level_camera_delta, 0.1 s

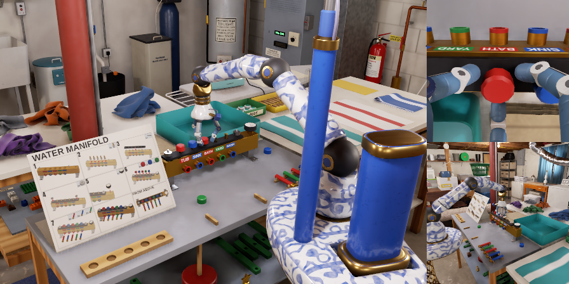R -24 715 1590, 4 100 -4, -99 4 -15, 42, tips 0 -29 146, 26 14 146, -24 15 146. Base. Camera 856, 1 41 91, 100 -2 0

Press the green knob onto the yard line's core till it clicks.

R500499500500500500503t500499500i501501500m498500501 B500500500
